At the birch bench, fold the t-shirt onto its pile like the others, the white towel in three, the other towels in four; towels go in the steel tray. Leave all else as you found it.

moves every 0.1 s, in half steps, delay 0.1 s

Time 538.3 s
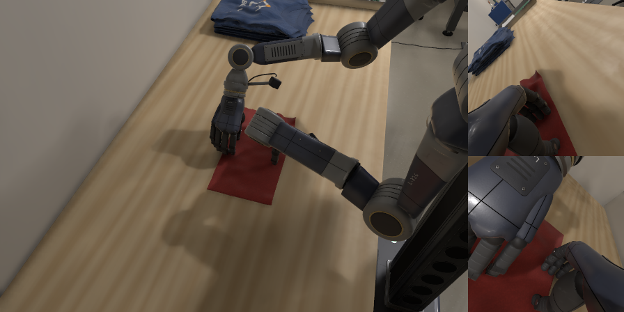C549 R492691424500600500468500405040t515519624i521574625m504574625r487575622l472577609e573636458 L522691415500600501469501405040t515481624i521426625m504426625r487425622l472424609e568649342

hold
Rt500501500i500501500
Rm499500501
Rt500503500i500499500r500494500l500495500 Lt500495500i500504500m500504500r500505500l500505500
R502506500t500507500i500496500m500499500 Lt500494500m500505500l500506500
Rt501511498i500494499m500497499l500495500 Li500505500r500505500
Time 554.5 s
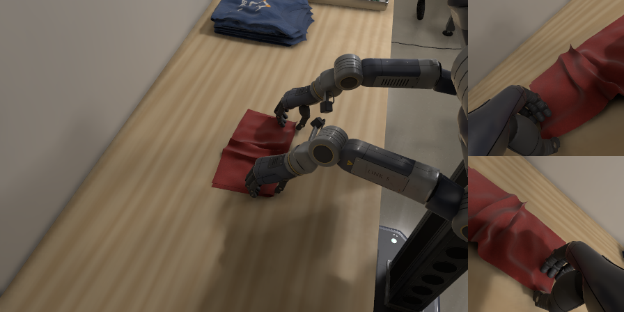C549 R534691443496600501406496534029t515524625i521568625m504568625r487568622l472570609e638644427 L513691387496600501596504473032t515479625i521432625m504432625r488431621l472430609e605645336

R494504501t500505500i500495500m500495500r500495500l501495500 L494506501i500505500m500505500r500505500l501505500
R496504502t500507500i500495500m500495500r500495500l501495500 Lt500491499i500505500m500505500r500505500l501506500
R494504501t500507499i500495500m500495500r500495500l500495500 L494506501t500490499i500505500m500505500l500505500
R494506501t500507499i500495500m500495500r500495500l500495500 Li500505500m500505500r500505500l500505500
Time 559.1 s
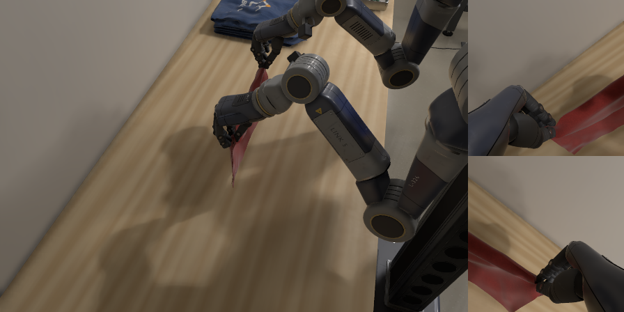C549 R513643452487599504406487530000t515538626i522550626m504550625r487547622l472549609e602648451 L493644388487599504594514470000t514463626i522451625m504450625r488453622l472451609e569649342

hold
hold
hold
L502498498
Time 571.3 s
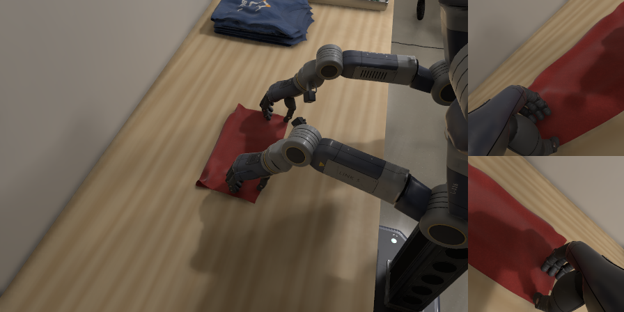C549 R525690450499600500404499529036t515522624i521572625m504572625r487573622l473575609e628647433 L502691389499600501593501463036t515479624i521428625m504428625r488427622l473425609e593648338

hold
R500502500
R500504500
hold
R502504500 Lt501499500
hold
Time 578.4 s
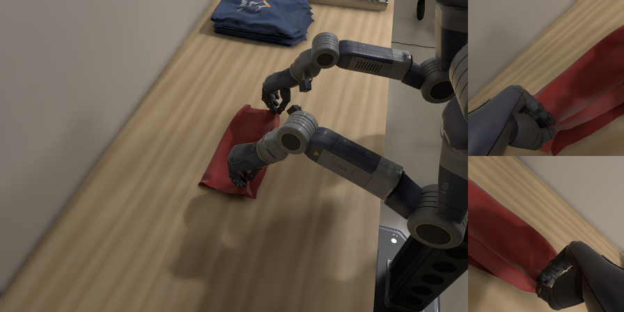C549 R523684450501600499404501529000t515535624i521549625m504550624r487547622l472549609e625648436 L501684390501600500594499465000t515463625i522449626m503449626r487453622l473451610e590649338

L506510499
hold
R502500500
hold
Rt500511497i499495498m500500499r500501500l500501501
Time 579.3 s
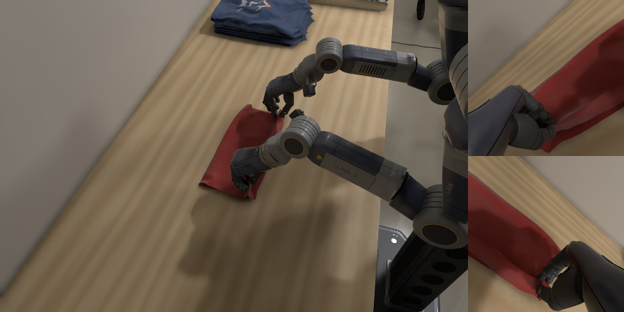C549 R525686450500600500404500529020t515529624i521561627m504565625r487563623l471565610e626648435 L502686390501600500594499465000t515463625i522449626m503449626r487453622l473451610e590649338

Rt500492500i500512499m500508500r501510499
Rr501504499l501504499
hold
Rr500501500
hold
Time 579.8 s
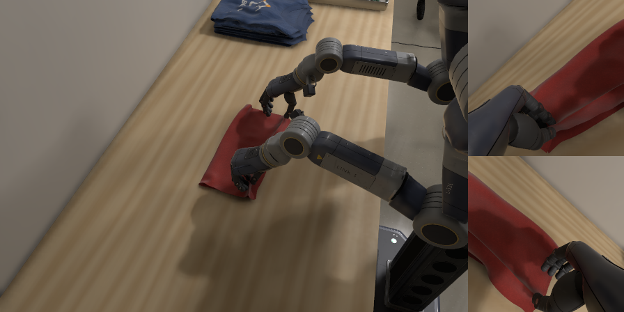C549 R525686450500600500404500529038t515520624i521573626m504573625r488574622l473576609e626648435 L502686390501600500594499465000t515463625i522449626m503449626r487453622l473451610e590649338

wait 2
R502482498502488500500
R504468496502476500500
R504468496500470502500
R506476497500470502500
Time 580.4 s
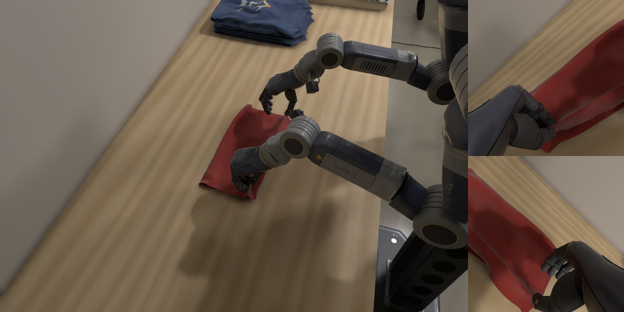C549 R525682450500600500402500518038t515520624i521573626m504573625r488574622l473576609e626648435 L502686390501600500594499465000t515463625i522449626m503449626r487453622l473451610e590649338

R506484497500470500500
R507490495500468500500
R505494494500466500500
R507496495500466500500
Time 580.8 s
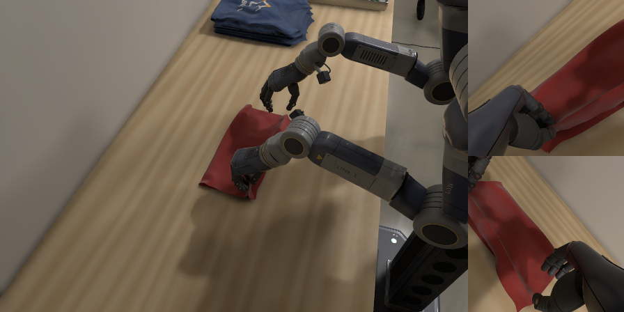C549 R526679449499600500400499494038t515520624i521573626m504573625r488574622l473576609e624648435 L502686390501600500594499465000t515463625i522449626m503449626r487453622l473451610e590649338

R507498495500468500500
R506498497500468500500
R507498495500466500500
R506496497500468500500
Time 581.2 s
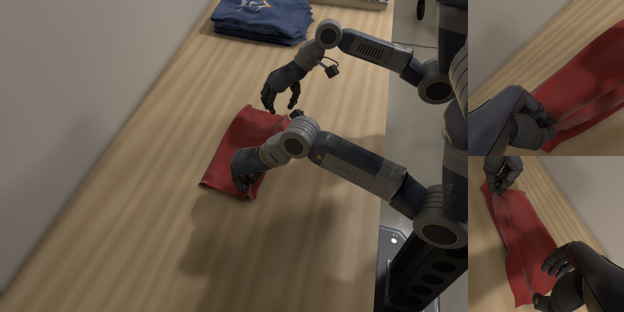C549 R527679448499600500405499469038t515520624i521573626m504573625r488574622l473576609e621649437 L502686390501600500594499465000t515463625i522449626m503449626r487453622l473451610e590649338

R507496495500468498500
R507498495500466498500
R507498495500466500500
R504496496500470500500
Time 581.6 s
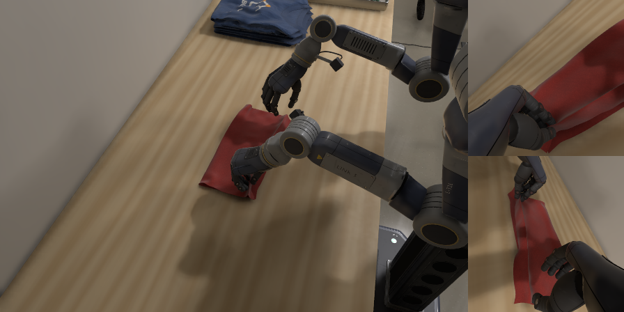C549 R528678447500600501416500446038t515520624i521573626m504573625r488574622l473576609e617649440 L502686390501600500594499465000t515463625i522449626m503449626r487453622l473451610e590649338

R504498498500482500500
hold
hold
hold
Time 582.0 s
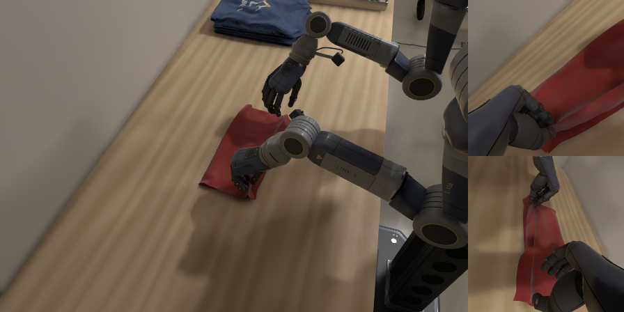C549 R529678447500600501423500437038t515520624i521573626m504573625r488574622l473576609e615649441 L502686390501600500594499465000t515463625i522449626m503449626r487453622l473451610e590649338

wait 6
R502500498500498500500
R503506492498488500500
R505510489498476500500
R505512489500472500500
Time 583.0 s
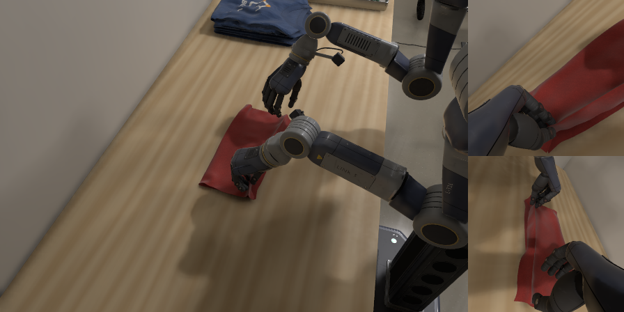C549 R529679446500600500427500432038t515520624i521573626m504573625r488574622l473576609e614649442 L502686390501600500594499465000t515463625i522449626m503449626r487453622l473451610e590649338

R506514487500472502500
R508516487498472502500
R507518489498476500500
R505520493500482500500
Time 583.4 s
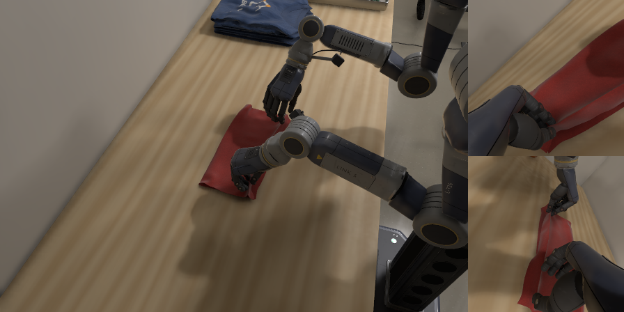C549 R530682443499600499443499418038t515520624i521573626m504573625r488574622l473576609e612649444 L502686390501600500594499465000t515463625i522449626m503449626r487453622l473451610e590649338

R505522493500488500500
R504522496
R504520498
R502518498
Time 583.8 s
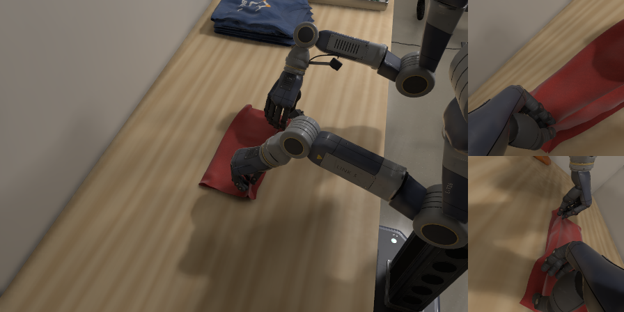C549 R530687442500600499449499414038t515520624i521573626m504573625r488574622l473576609e612649444 L502686390501600500594499465000t515463625i522449626m503449626r487453622l473451610e591649338

R502514498
R502508500
hold
hold
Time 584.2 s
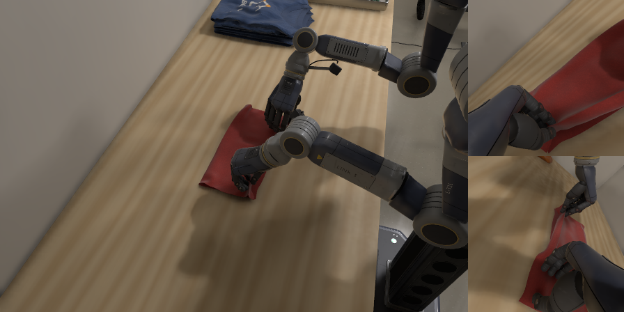C549 R531690442500600499449499414038t515520624i521573626m504573625r488574622l473576609e612649444 L502686390501600500594499465000t515463625i522449626m503449626r487453622l473451610e591649338

hold
R500500498
R500502498
R502504498
R502504500
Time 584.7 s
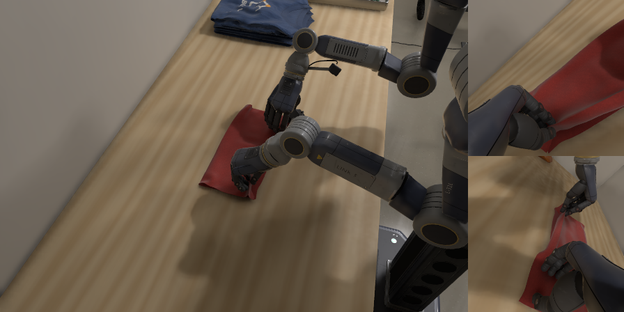C549 R530690442500600499449499414038t515520624i521573626m504573625r488574622l473576609e612649444 L502686390501600500594499465000t515463625i522449626m503449626r487453622l473451610e590649338

R502506500
hold
hold
hold
hold
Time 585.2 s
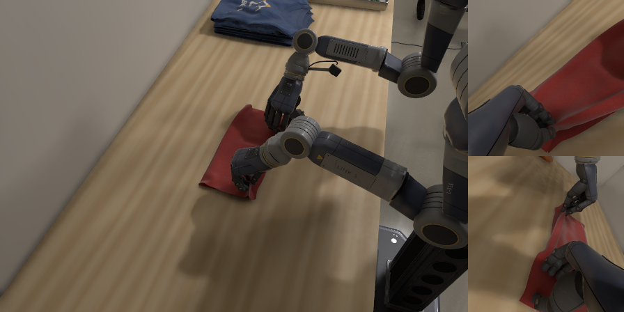C549 R530691442499600499449499414038t515521624i521573626m504573625r488574622l473576609e612649444 L502686390501600500594499465000t515463625i522449626m503449626r487453622l473451610e590649338

hold
Rt499500501
hold
Rt499502501i500497500m500498501r500497500l500497500
Rt500506500i500494500m500495501r500495500l500495500
R500504498m500495500r500495500
R500504496t500507500i500494500m500494500r500495500l500495500
R500504496t500506500i500494500m500494500r500495500l500495500
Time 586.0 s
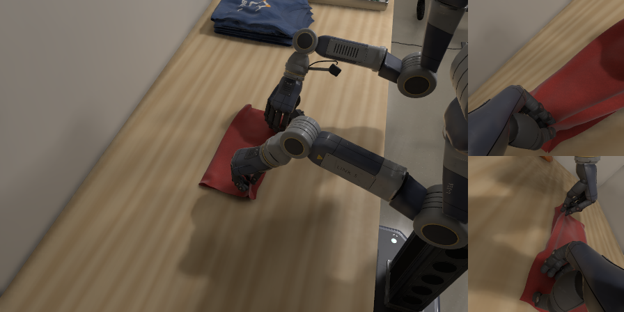C549 R530691442499600499449499414029t515524625i521568626m504570626r488569622l473571609e612649444 L502686390501600500594499465000t515463625i522449626m503449626r487453622l473451610e590649338

R500506496t500506500i500494500m500494500r500495500l500495500
R501506494t500507499i500494499m500494499r500495500l500495500
Rt500507499i500494499m500494499r500495500l500495500
R500504496t500507499i500495500m500494499r500495500l500495500
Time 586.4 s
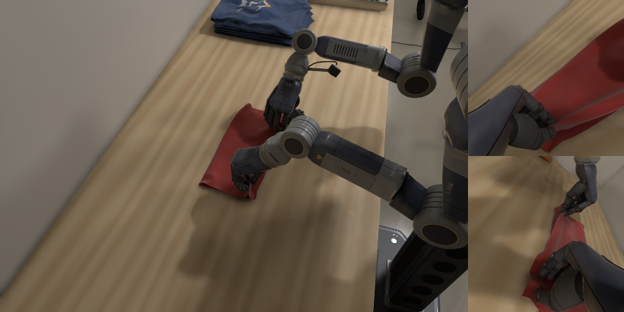C549 R530691441499600499449499414017t515530625i521560625m504564626r488563622l473565609e612649444 L502686390501600500594499465000t515463625i522449626m503449626r487453622l473451610e590649338

R500504496m500495500r500495500l500495500
R501504494t500504500i500496500m500495500r500495500l500495500
R501504494t500504500i500495500m500495500r500495500l500495500
R501504494t500504500i500495500m500495500r500495500l500495500
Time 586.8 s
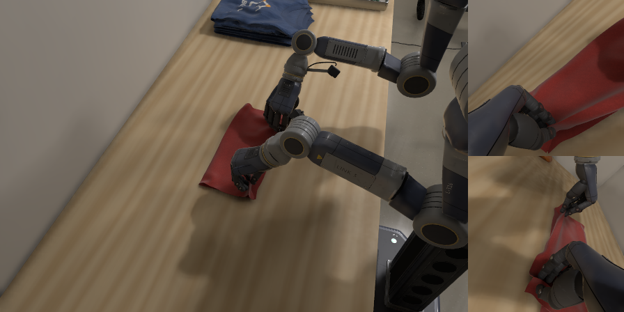C549 R529691440499600499449499414006t515536624i521555625m504558625r488557622l472559609e612649444 L502686390501600500594499465000t515463625i522449626m503449626r487453622l473451610e590649338

R501506494t500505500i500495500m500495500r500495500l500495500
Rt500505500i500494499m500495500r500495500l500495500
R502506496t500502500m500494500r500495500l500495500
R500506496i500494498m500494499r500496500l500495500
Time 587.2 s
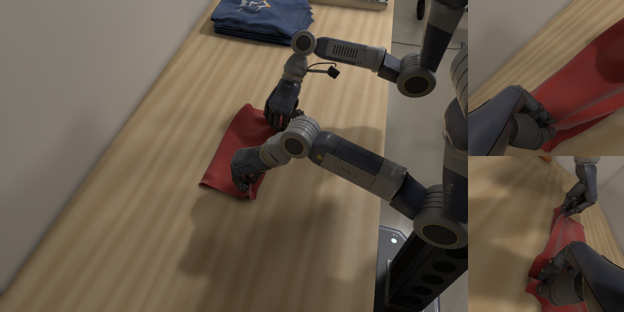C549 R529690440499600499449498414002t515536626i521552626m504554626r487551622l472553609e612649444 L502686390501600500594499465000t515463625i522449626m503449626r487453622l473451610e590649338

R500508496t500506499i500496499m500498499
R500508496t501511497i499495498m500498498
R502506496t501516495i499492497m501497498
Rt501517495
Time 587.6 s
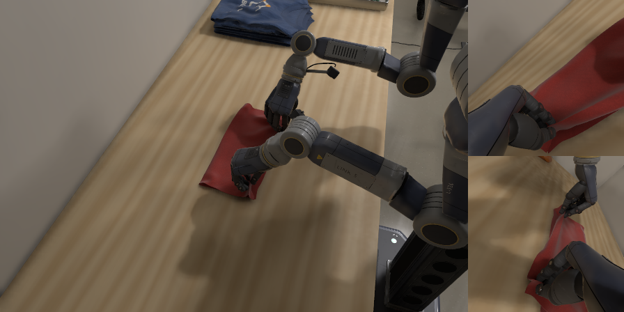C549 R529690439499600499449499414001t515536626i521550626m504553626r487547622l472549609e612649444 L502686390501600500594499465000t515463625i522449626m503449626r487453622l473451610e590649338

hold
Rm500496498
Ri499492497
hold
R502504498
R498498500500502500500 L498496500
R492488501500506498500 L496488502500500502500
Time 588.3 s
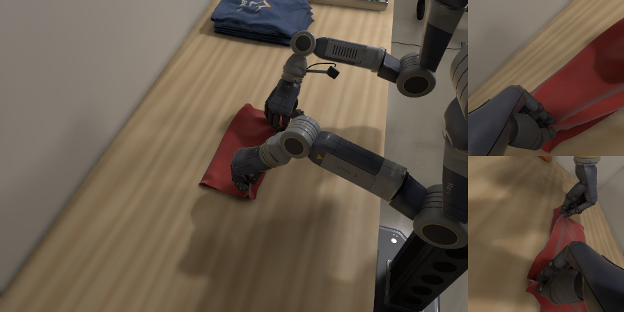C549 R528690439499600499448499414000t515536626i522550625m504553626r487547622l472549609e612649444 L502686390501600500594499465000t515463625i522449626m503449626r487453622l473451610e590649338

R486476502502508498500 L492482501
R481468504502506500500t502517494 L490478503
R479464506 L487476505
R477462507 L485472506
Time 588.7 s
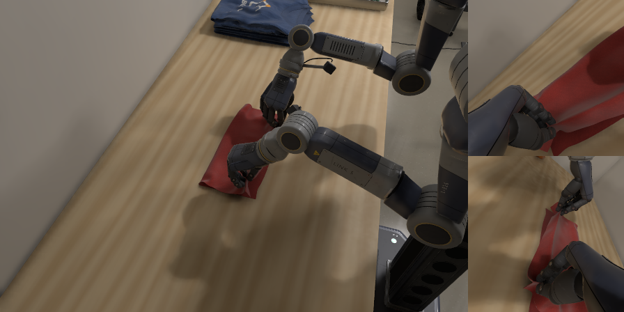C549 R524684440500600500445500417000t515536626i522550625m504552626r488547622l472548609e608649447 L499681390500600500594500465000t515463625i522449626m503449626r487453622l473451610e587649339

R473460509 L481470508
R471458509 L479468508
R469458511t502517495 L477468507
R468458513 L475468509
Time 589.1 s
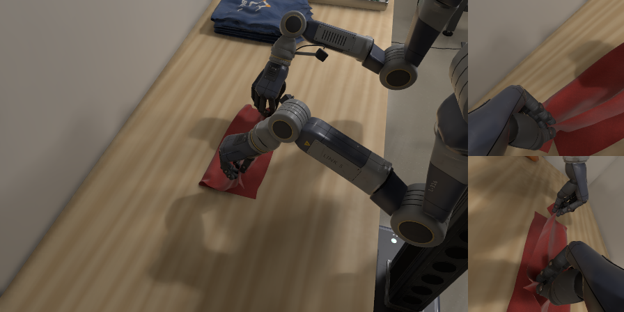C549 R517675442500600500445500417000t514536626i522550625m504552625r488547622l472548609e600648452 L494675392500600500594500465000t515463625i522449626m503449626r487453622l473451610e579649340

R464460512 L473470511
R462462512 L471470511
R460460514 L469470511
R460460514 L467470510
